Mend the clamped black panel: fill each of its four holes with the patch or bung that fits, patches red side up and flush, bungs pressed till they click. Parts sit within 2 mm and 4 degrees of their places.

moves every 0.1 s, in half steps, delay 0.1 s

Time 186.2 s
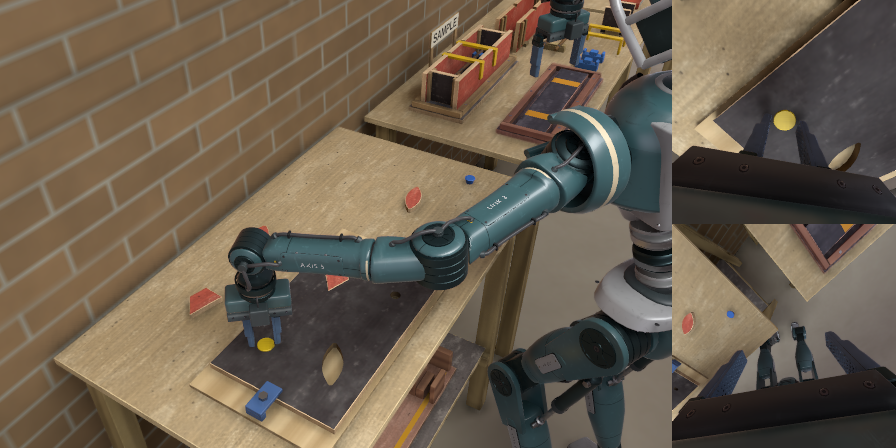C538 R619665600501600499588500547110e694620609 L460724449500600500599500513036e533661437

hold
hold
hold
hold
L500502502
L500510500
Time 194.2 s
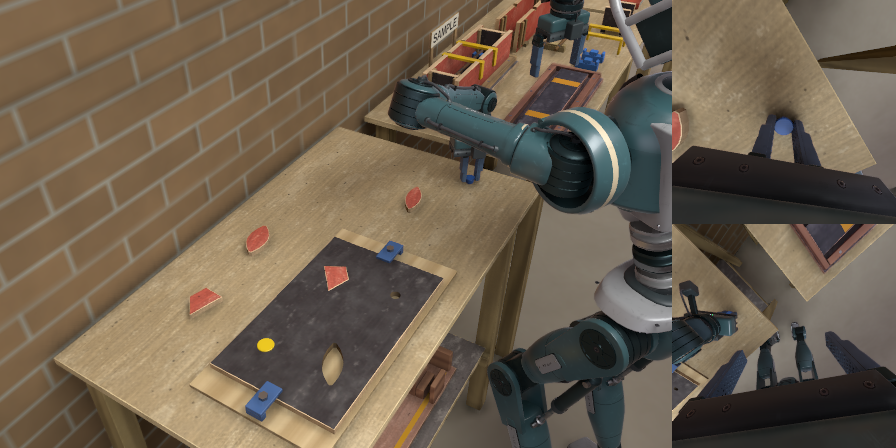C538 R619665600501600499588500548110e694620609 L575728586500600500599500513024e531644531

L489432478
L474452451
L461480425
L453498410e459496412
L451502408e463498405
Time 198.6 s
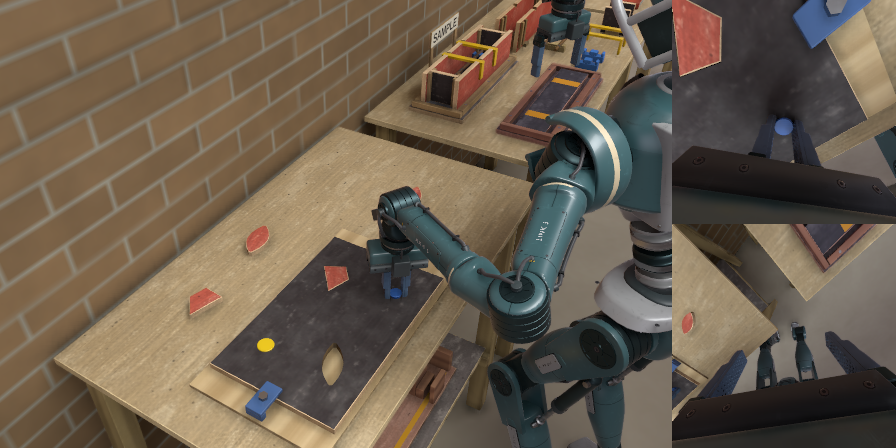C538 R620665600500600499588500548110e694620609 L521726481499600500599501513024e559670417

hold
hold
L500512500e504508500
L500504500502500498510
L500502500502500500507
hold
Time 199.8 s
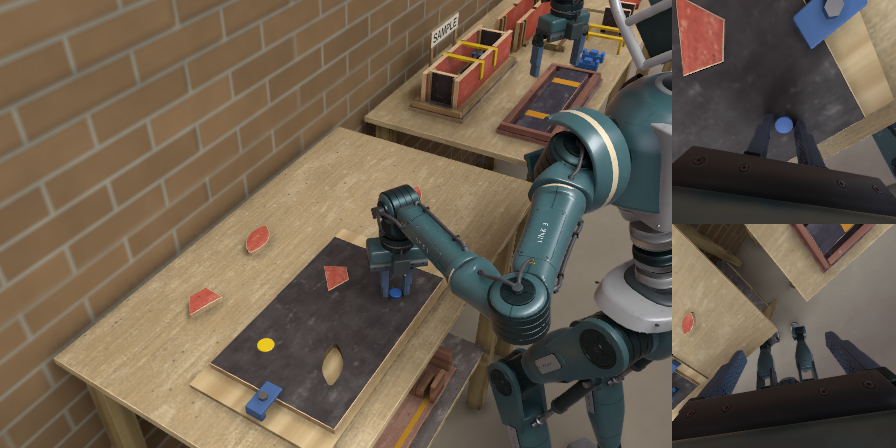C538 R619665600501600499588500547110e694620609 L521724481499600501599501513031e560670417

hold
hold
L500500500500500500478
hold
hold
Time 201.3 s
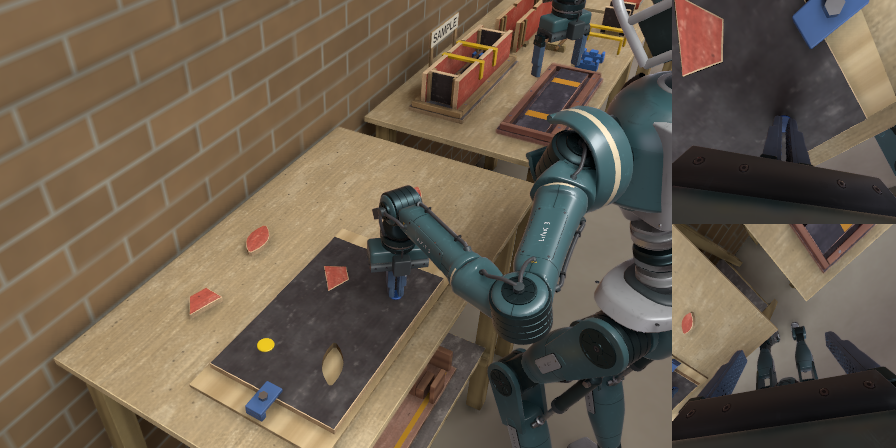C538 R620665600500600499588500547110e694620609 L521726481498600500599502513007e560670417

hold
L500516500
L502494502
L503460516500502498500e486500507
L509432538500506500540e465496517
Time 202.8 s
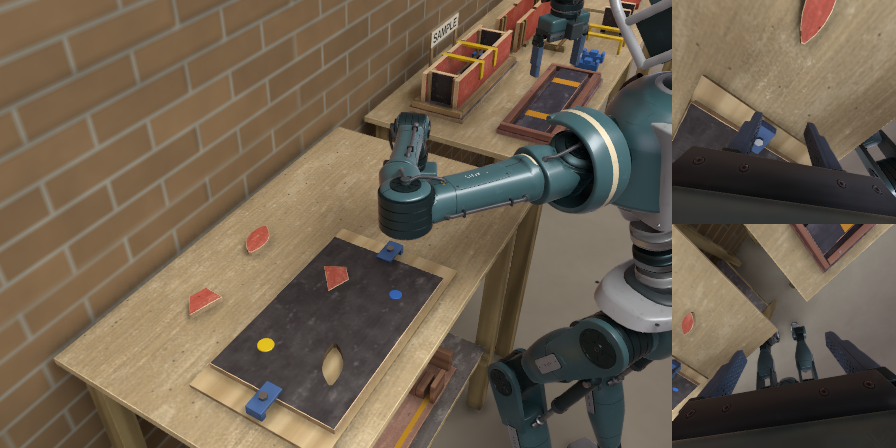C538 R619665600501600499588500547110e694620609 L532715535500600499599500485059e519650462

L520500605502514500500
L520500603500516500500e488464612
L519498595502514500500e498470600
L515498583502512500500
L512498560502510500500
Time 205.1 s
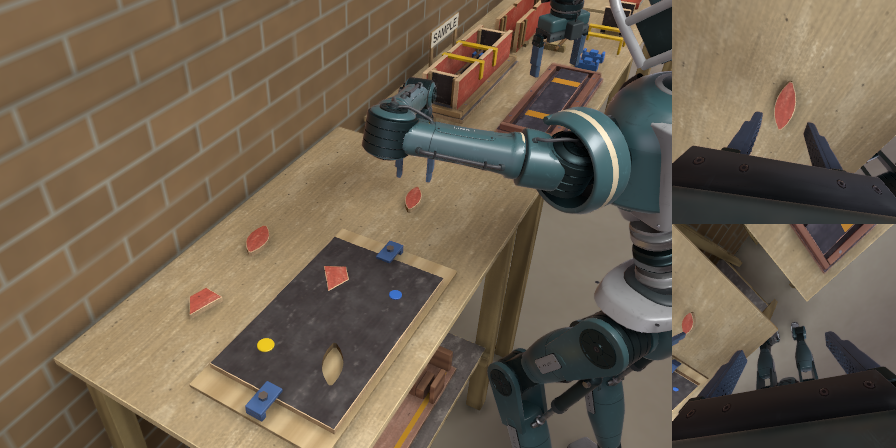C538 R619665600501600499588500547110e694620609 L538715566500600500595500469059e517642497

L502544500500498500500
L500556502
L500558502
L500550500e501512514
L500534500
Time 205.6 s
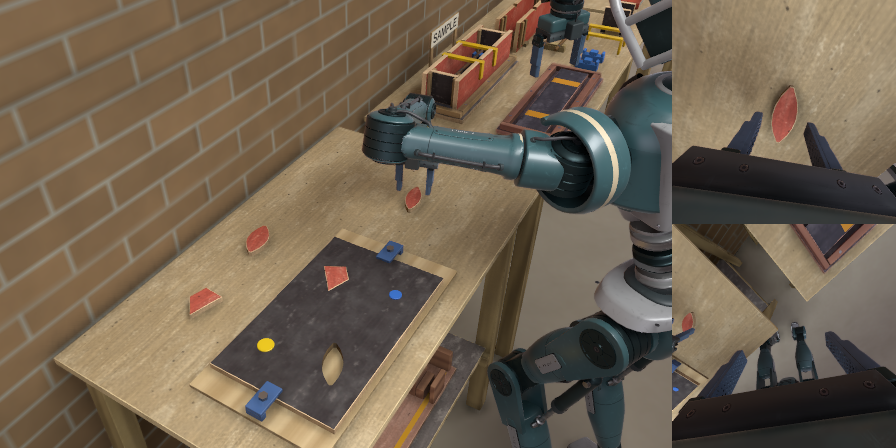C538 R619665600501600499588500547110e694620609 L538729566500600500595500470059e517646500

L500516502
hold
hold
hold
L500500500500500500460
L500500500500500500460
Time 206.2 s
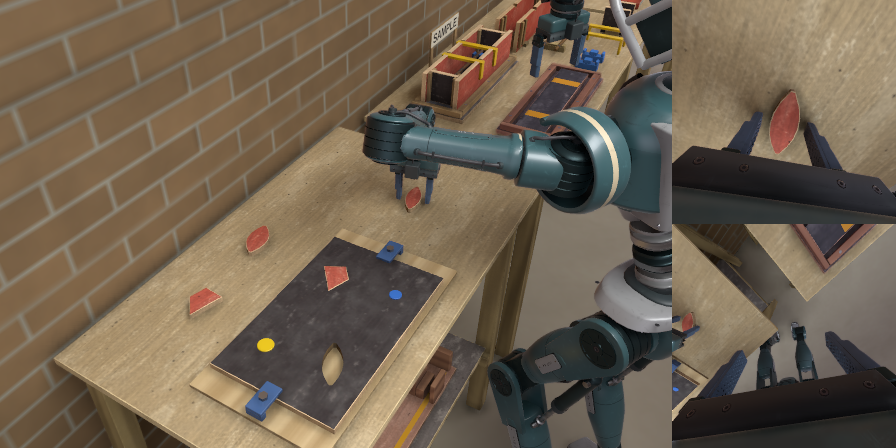C538 R619665600501600499588500547110e694620609 L538731567500600500595500470059e517647501

L500500500500500500460
L500500500500500500460
L500500500500500500462
hold
hold
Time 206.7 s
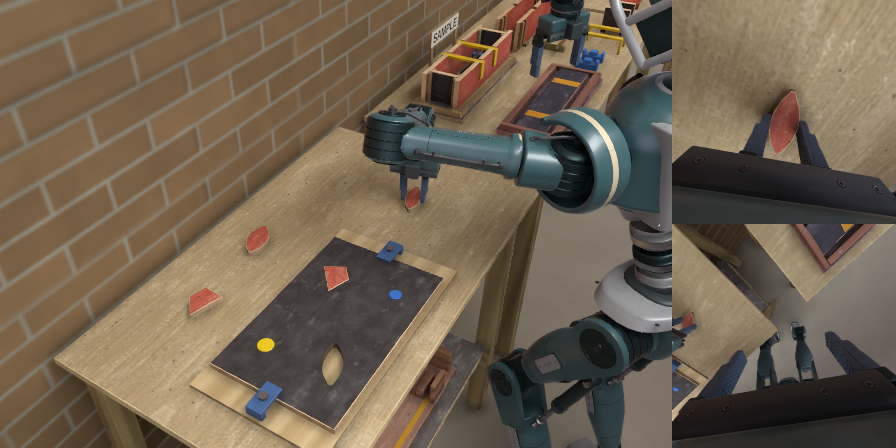C538 R619665600501600499588500547110e694620609 L538731567500600500595500470035e517647501

hold
L500480498
L500458498
L498436492
L491428480500498500500
L476450451500496500500
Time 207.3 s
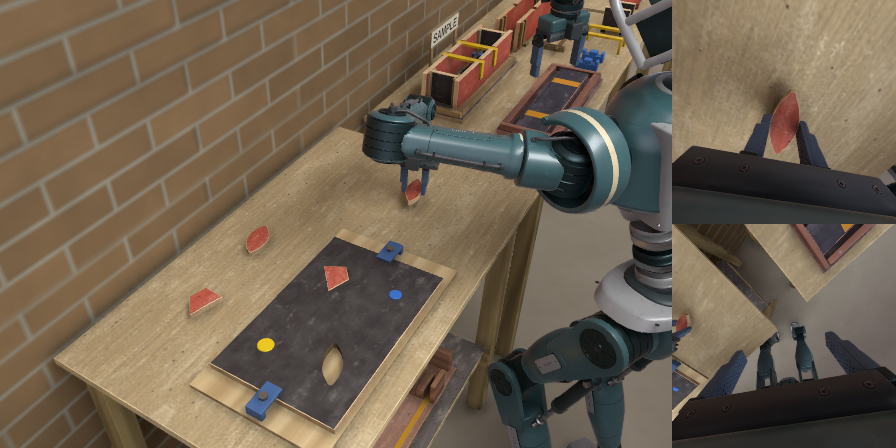C538 R619665600501600499588500547110e694620609 L538720565500600500595500470035e517643495

L463478423500496500500
L455496410500496500500
L453502408500496500500
L453504406498496500500
L455504406498494500500
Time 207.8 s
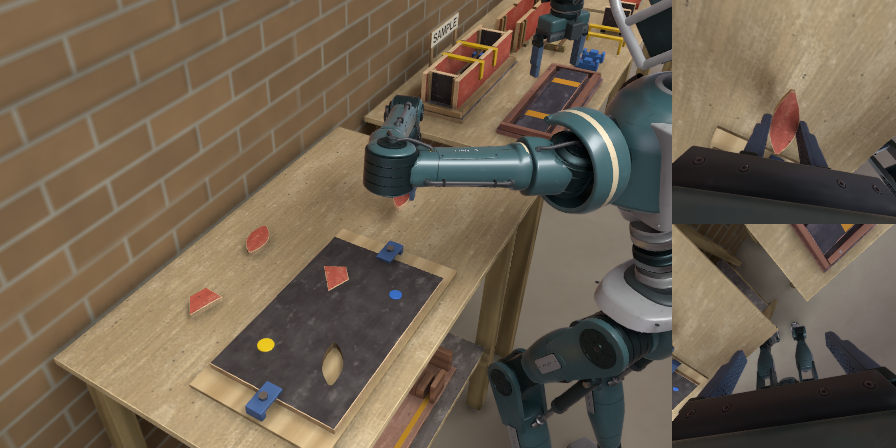C538 R619665600500600499588500547110e694620609 L527716543500600501597501474035e518649467

L455504408
L453504408500496500500
L453504410500494500500
L453504408e549542422
L453504406498496500500e551546432
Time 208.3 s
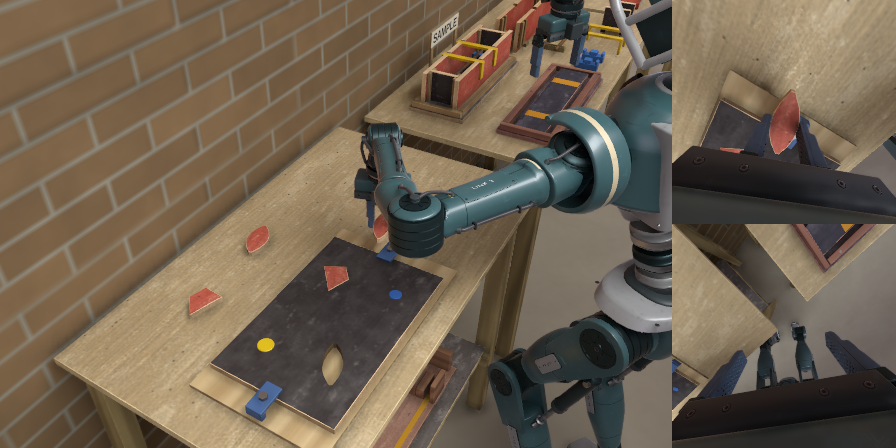C538 R619665600500600499588500547110e694620609 L514717518500600501598500479035e529659442

L455504408500494500500e550534442
L453504408500494500500e550526448
L453504408498496500500e546520456
L453504408498496500500e543518462
L453504408500496500500e539516469
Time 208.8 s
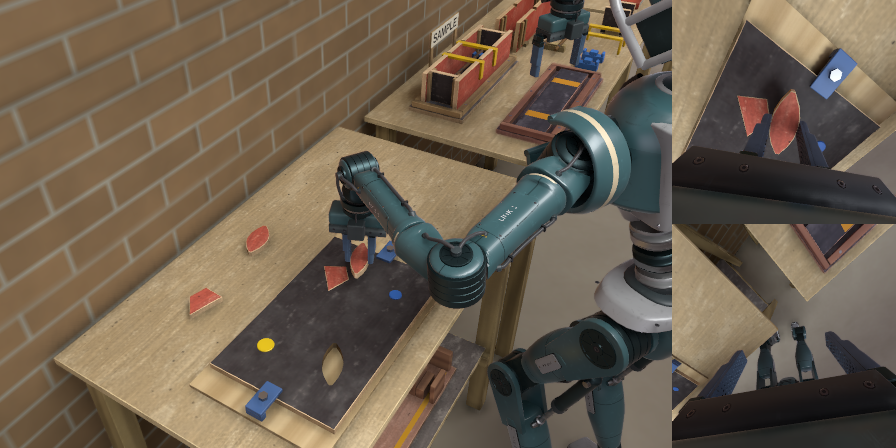C538 R619665600500600499588500547110e694620609 L500718489500600500599500483035e542666428

L453502410500494500500e533512475
L453502408e529508479
L453502408500496502500e523506485
L453504408500494502500e516500489
L453504408e510498492
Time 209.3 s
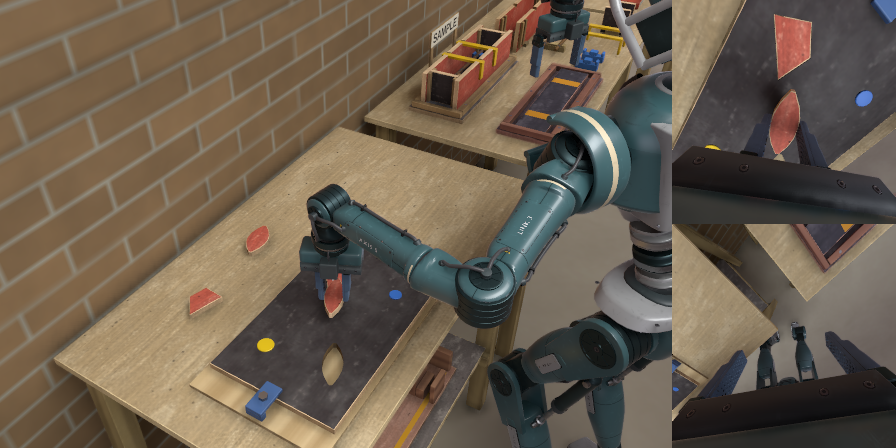C538 R619665600500600499588500547110e694620609 L489718466500600501599500488035e550669423

L453504410498496500500e502496498
L457504416498494500500e500496500
L463502429
L472500449500498502500
L481500467
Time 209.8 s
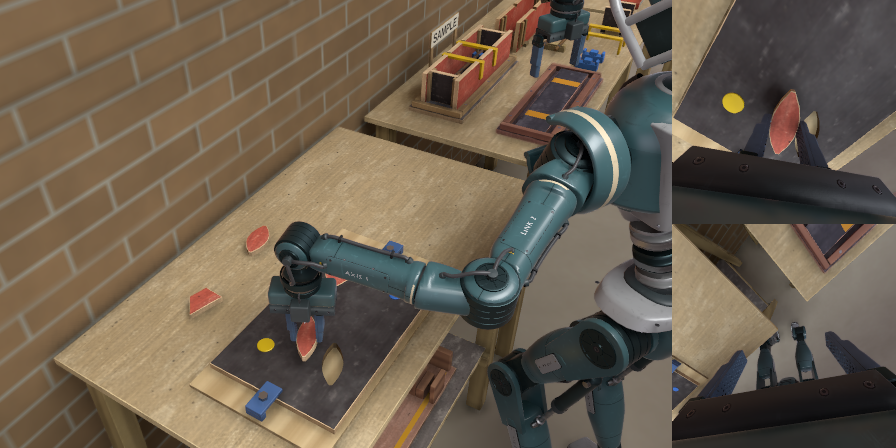C538 R619665600501600499588500547110e694620609 L478719444500600501600500491035e549667423

L491500484
hold
L500500500
hold
hold
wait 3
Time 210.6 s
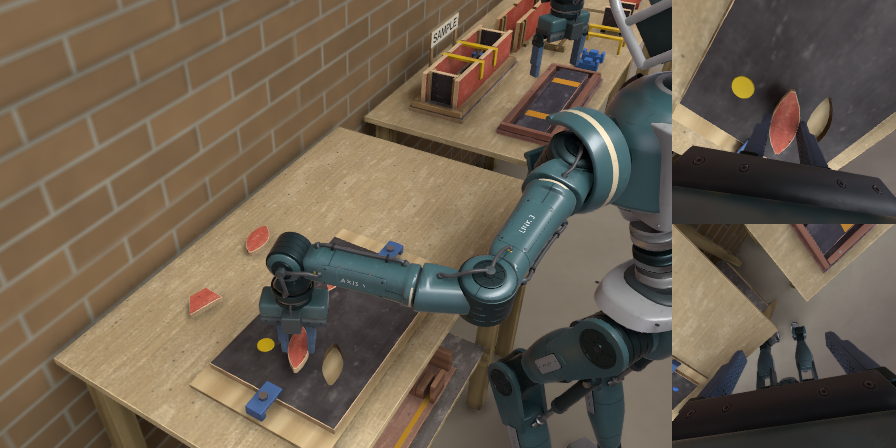C538 R619665600501600499588500547110e694620609 L476719440500600500600500492035e549667423

hold
L522502497500498500500
L544504494
L560506490
L564508490e557516472
L546516494e541518483
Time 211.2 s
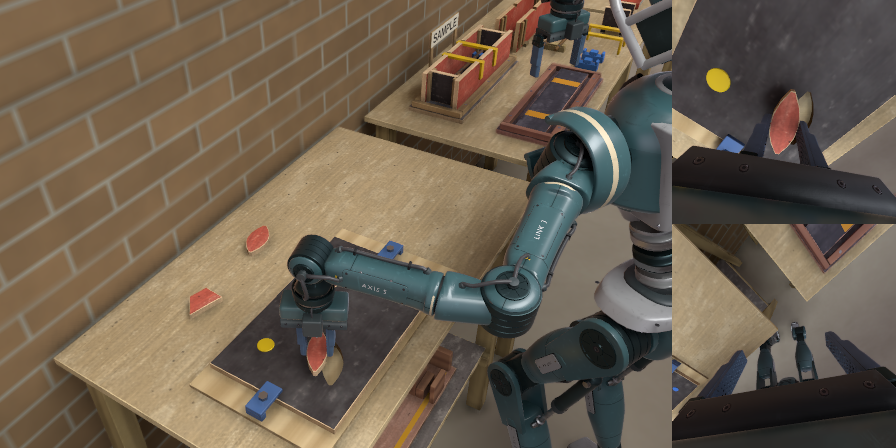C538 R620665600501600499588500547110e694620609 L488720439499600500600501493035e559669417

L522524499
L508524500
L502518500
L500516500
L500518500
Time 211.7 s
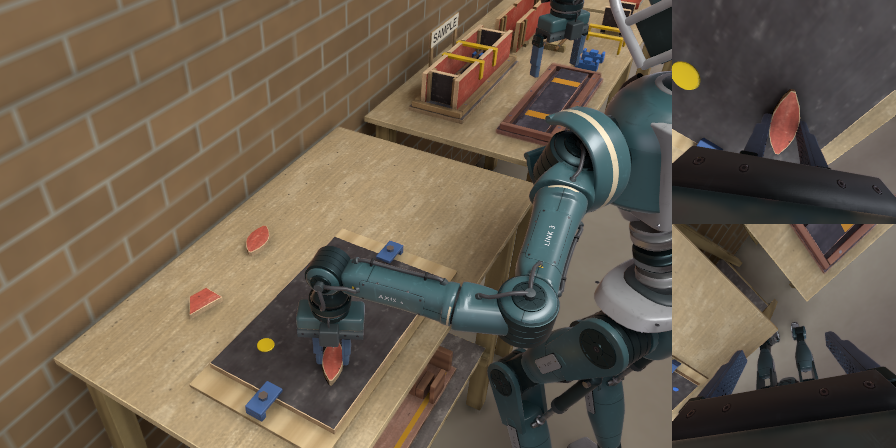C538 R620665600500600499588500547110e694620609 L491725438499600500600501493035e562671416

L500528500
L500536500
L500536500
hold
hold
L502540498
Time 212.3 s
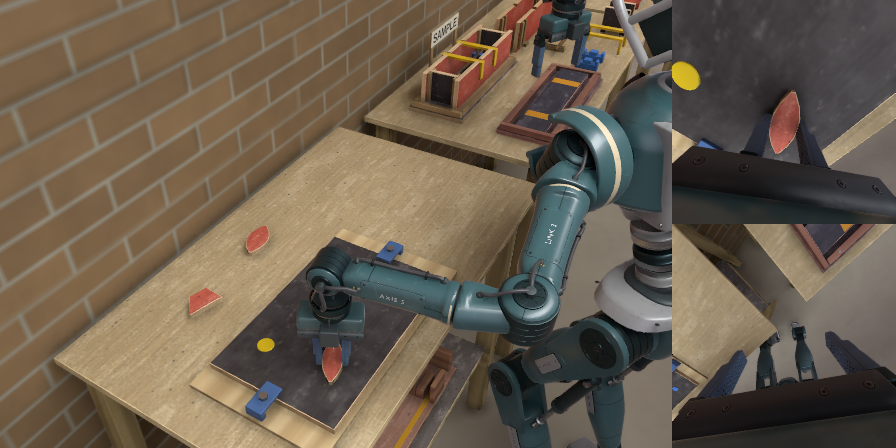C538 R620665600500600499588500547110e694620609 L491725438499600500600501493035e562671416

L500544498
hold
L500540500
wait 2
L500522498
L500506498500500496510
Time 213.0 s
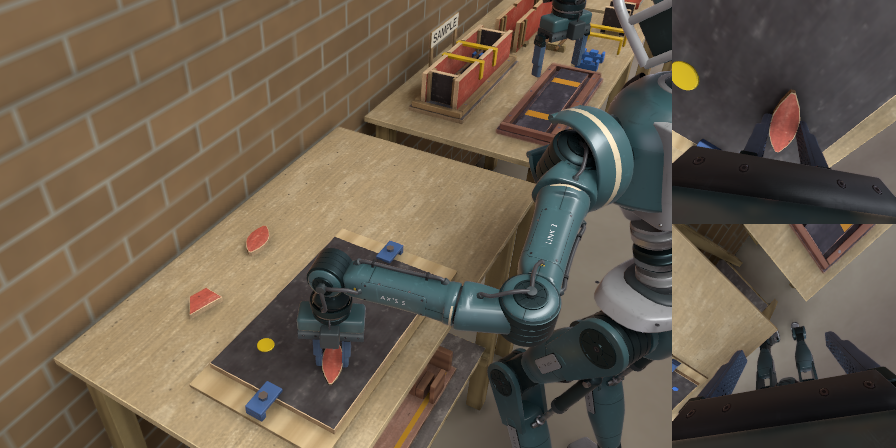C538 R620665600500600499588500547110e694620609 L491726438498600500600502493035e562671416

L500502500500502496507
L502502500
hold
L500500500
L500486500e502504500
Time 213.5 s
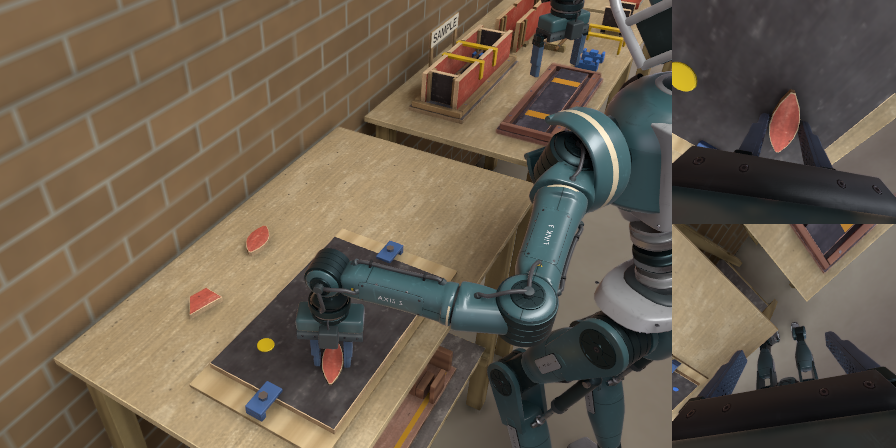C538 R620665600500600499588500547110e694620609 L491726438500600500600500492042e562671416

L500474500
L502480504
L500492508
L500498506
hold
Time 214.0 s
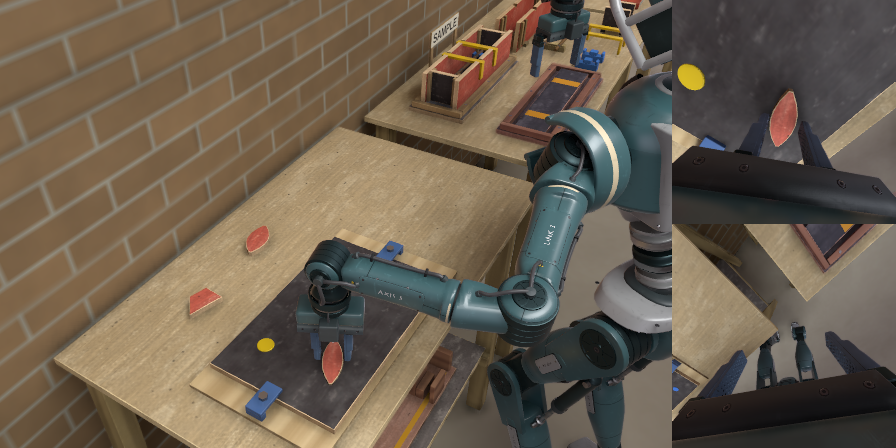C538 R619665600501600499588500547110e694620609 L491722439500600500600500492042e562671416

hold
L500500500500498500475
hold
hold
hold
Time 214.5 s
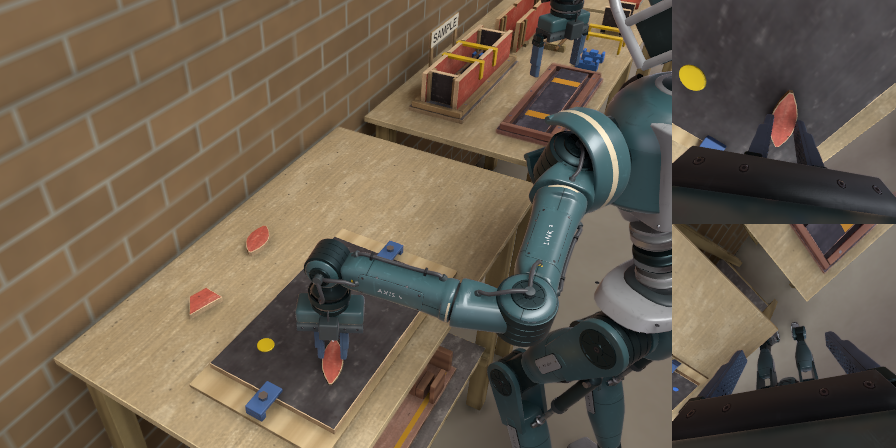C538 R619665600501600499588500547110e694620609 L491722439500600500600500493020e562671416

hold
hold
L500504500
L500512500
L500520500
L500524500
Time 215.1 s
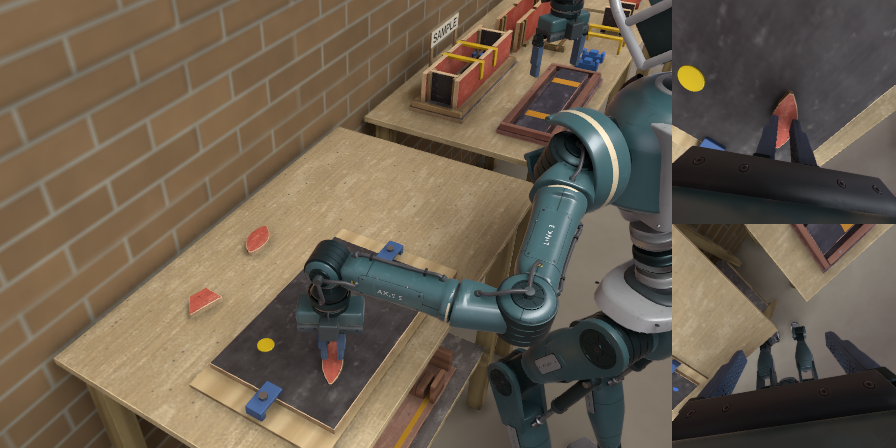C538 R619665600501600499588500547110e694620609 L491723439500600500600500493017e562671416

L500528500
L500540500
L500550500
L500560500
L500568498
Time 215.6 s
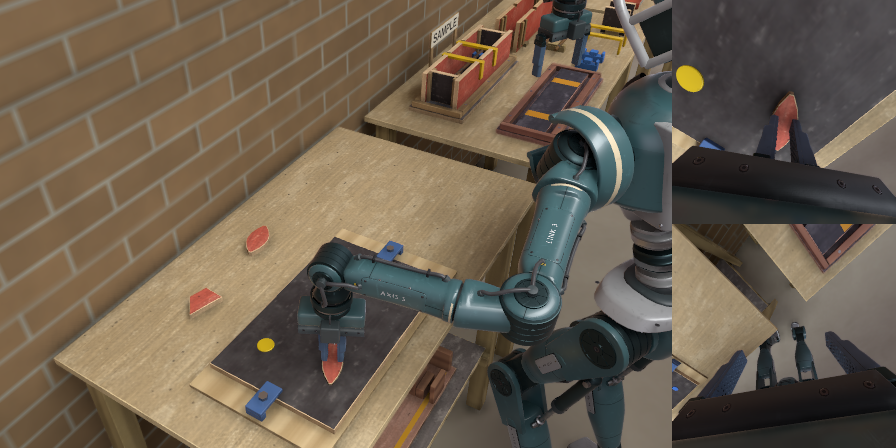C538 R621665600500600499588501548110e694620609 L491724439497600501600503493017e562671416

L492510498500500498500
R486500497
hold
hold
hold
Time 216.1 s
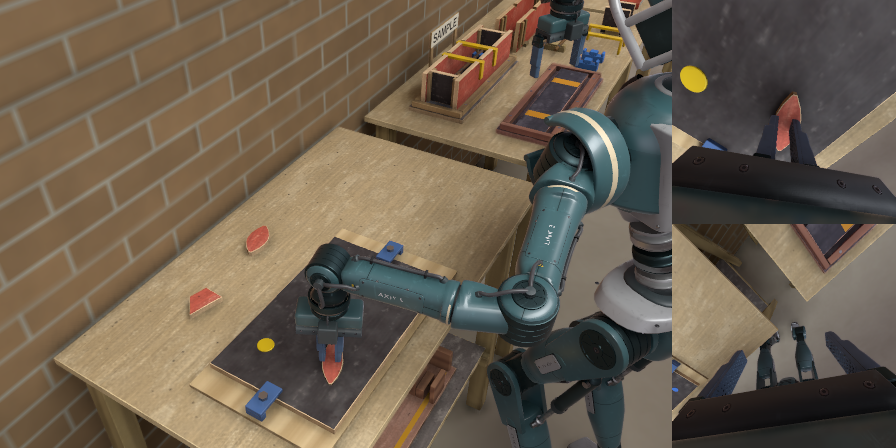C538 R620665600500600499588500547110e694620609 L490724439497600501600503492017e562670416

L500506500498500496500
L500502502498500494500
L504498504498500496500
L506498508
L504504506
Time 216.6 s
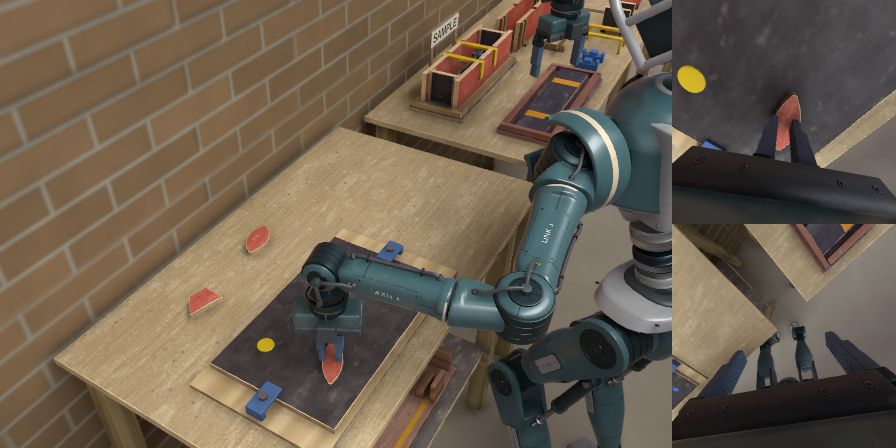C538 R619665600501600499588500547110e694620609 L490723440500600500600500493017e561669416

L502514500
L502522498
L502530496
L502536496e504514502
L502542496
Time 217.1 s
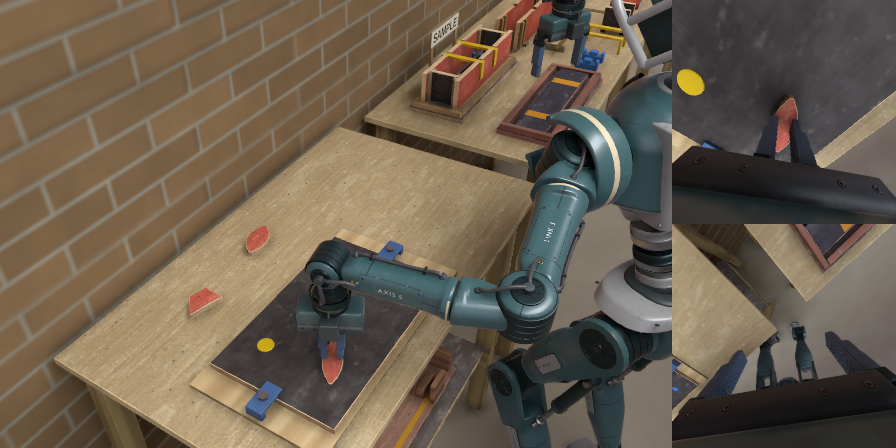C538 R620665600500600499588500548110e694620609 L491724440499600501600501493017e561670416

L502546496
L502550496
L502552496
L502556496
L502558496
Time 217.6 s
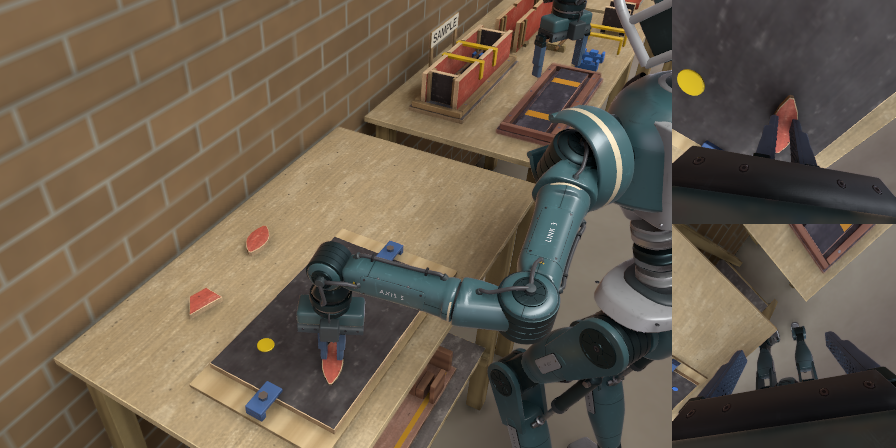C538 R621665601500600499588500547110e694620609 L491724440498600501600502492017e561671417

L502560496
L502552496
L502546496
L502548496
hold
L502550496
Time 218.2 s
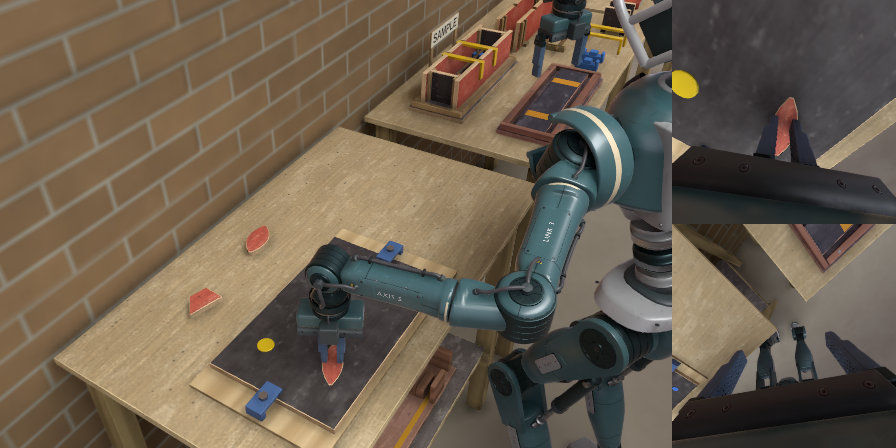C538 R621665601500600499588500547110e694620609 L491726440500600500600500492017e560671417

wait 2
L502534496
L502520496
L502508496
L502498494500500498495
L503496486
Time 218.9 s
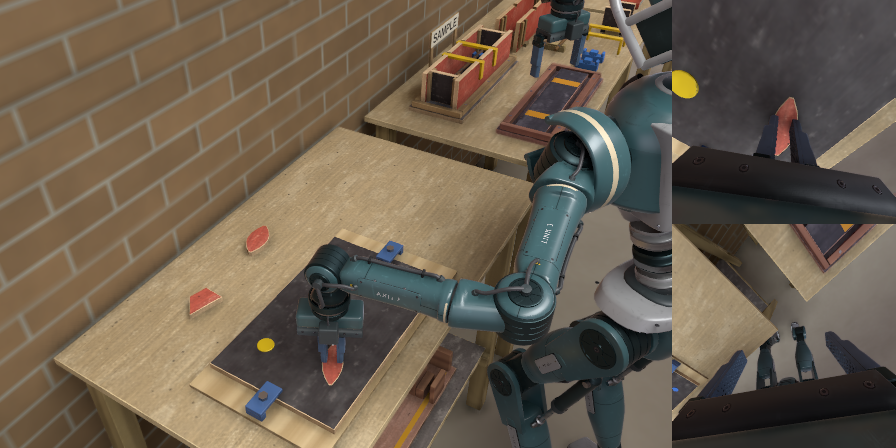C538 R619665600501600499588500547110e694620609 L491726440500600499600499492012e561670416

L501496482
L501502484
L498510490e506508500
L498518496e502512502
L500522500
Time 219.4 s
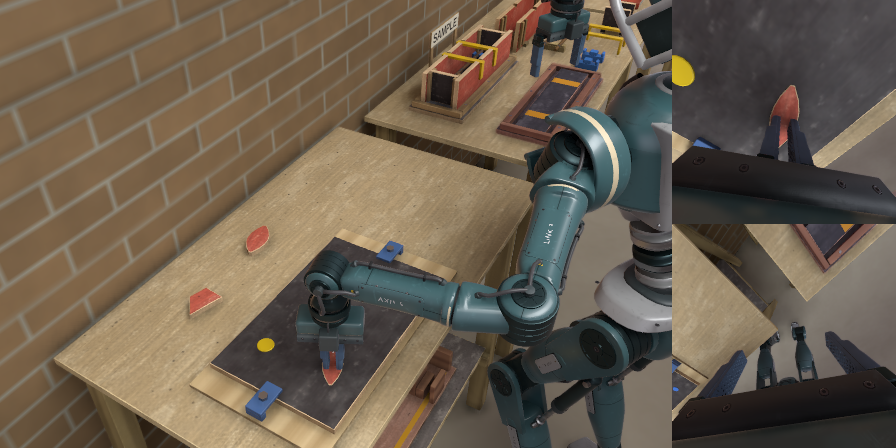C538 R620665600500600499588500547110e694620609 L491726437500600499600500492012e562671416

L500530500
L500536500
L500542498
L500546498
L500548498
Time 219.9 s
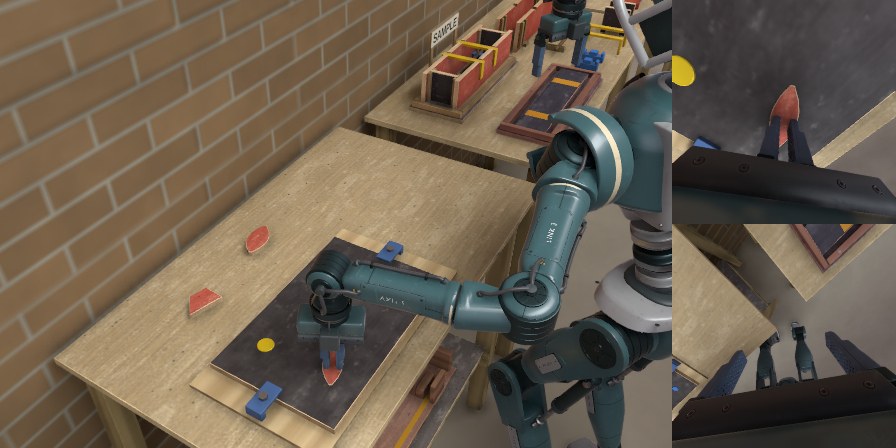C538 R621665601500600499588500547110e694620609 L491726437499600499600501492012e562670416

L500550500
L500552500
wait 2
L500534498
L500510498
L500472500
L504432502502500500500e504486496
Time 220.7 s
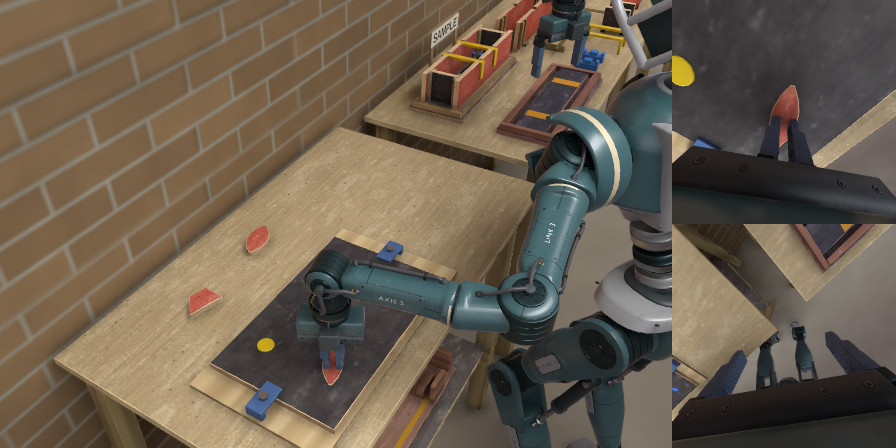C538 R619665600501600499588500547110e694620609 L491725437501600499600499492012e562669416

L520408509
L534408511500500500540e519456485
L541422516500500500540e525438481
L543436518500500498540e525450485
L536454513500500498540e520474491
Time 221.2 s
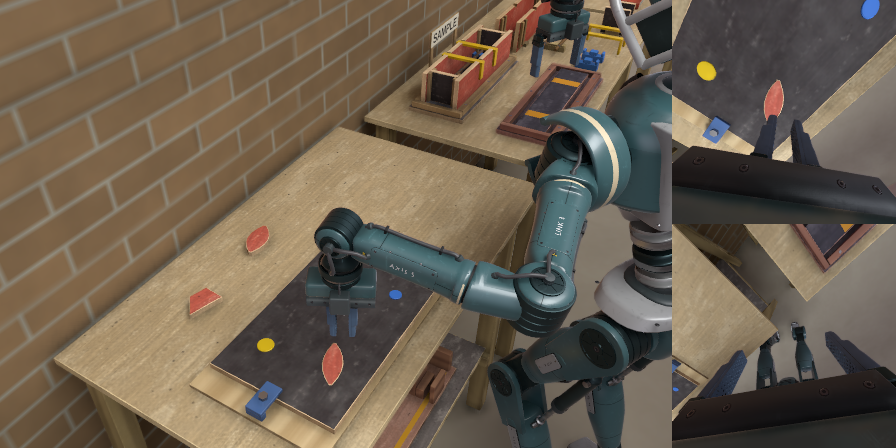C538 R620665600501600499588500547110e694620609 L499701440500600499600500492035e567658412

L522472509502500500540e512476494
L510488504502500500536
hold
hold
hold
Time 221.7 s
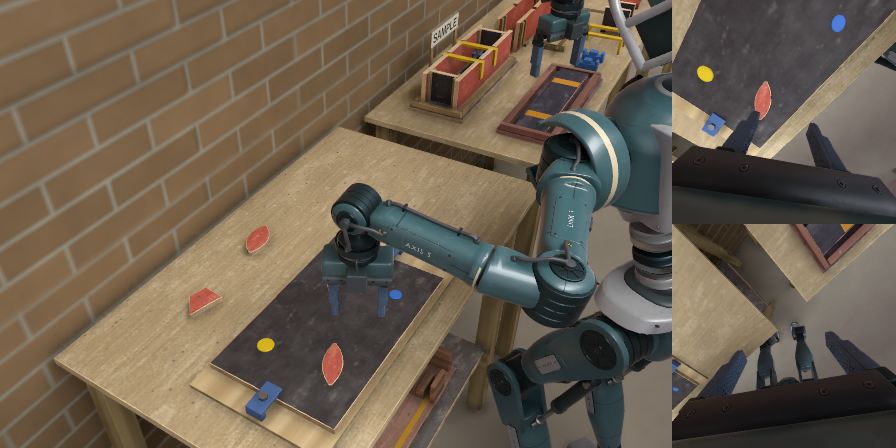C538 R620665600500600499588500547110e694620609 L502697441500600500600500492075e569655411

L500502500
hold
hold
hold
hold
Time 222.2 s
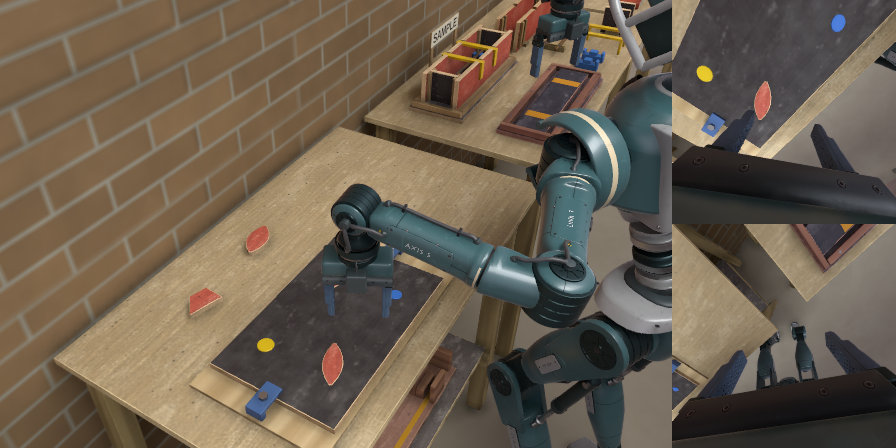C538 R620665600501600499588500547110e694620609 L502697441500600500600500492080e569655411

hold
hold
hold
hold
hold
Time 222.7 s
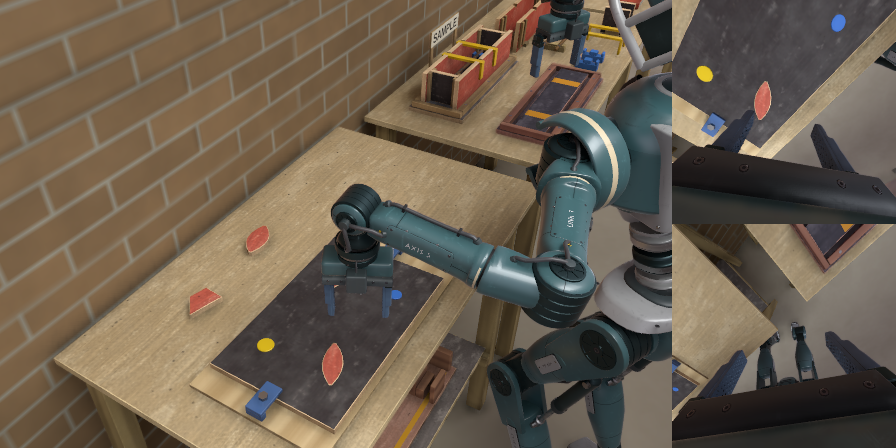C538 R620665600501600499588500547110e694620609 L502697441500600500600500492080e569655411

done
